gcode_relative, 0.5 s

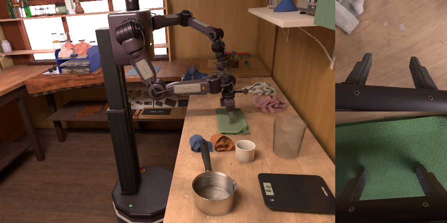R 560 -166 904, 10 0 -99, 0 -100 0, 79. L 582 224 1012, 31 0 -95, -55 -82 -17, 60. Base. Camera 404 -1392 1514, -13 90 -42, 99 11 -7

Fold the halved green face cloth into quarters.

T1 G91 G1 X0.8 Y0.6 Z-8.4
